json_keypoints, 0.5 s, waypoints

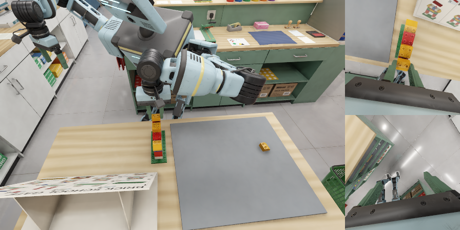R 434 -314 220, 0 0 -100, 0 -100 0, 110. L 446 235 163, 0 1 -100, 56 -83 0, 31. Base. Camera 789 495 625, -60 -33 -73, -49 87 0
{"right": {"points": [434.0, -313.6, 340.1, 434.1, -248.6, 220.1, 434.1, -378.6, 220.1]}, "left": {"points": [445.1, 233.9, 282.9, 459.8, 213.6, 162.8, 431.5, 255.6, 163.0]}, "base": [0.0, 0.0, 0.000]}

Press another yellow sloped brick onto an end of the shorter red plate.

{"right": {"points": [434.2, -313.4, 340.1, 434.3, -248.4, 220.1, 434.2, -378.4, 220.1]}, "left": {"points": [446.9, 235.1, 265.9, 453.1, 227.3, 145.9, 441.6, 244.4, 145.9]}}
